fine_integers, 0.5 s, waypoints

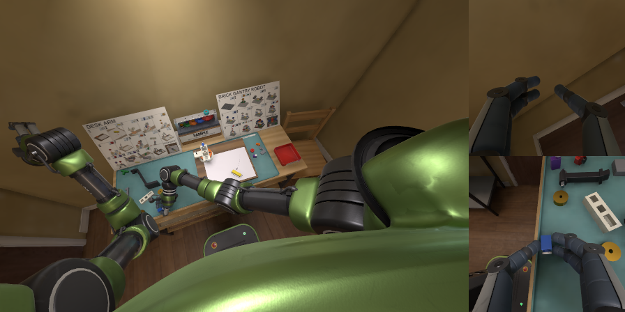R 381 288 39, -9 60 -79, 99 13 -1, 16, tips 0 -17 145, 12 16 146, -12 15 146. L 612 520 493, 79 61 -2, -43 53 -73, 22, tips 0 21 146, 12 -19 147, -12 -18 146. Base. Camera 97 -19 891, 47 -17 -87, -33 -94 0
38093,28805,3854,-17070,-19432,-5704,1605,0,-1745,14535,1152,1634,14640,-1152,1506,14627,61241,52015,49309,-10766,11777,-1235,2210,0,2059,14595,1151,-1910,14696,-1151,-1812,14610,0,0,0

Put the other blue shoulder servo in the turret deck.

38097,28763,3838,-16977,-19498,-5818,0,0,-188,13895,1151,445,14192,-1151,283,14193,61231,51994,49356,-10766,11779,-1234,2193,0,1996,14612,1151,-1895,14704,-1152,-1753,14600,-5,32,1
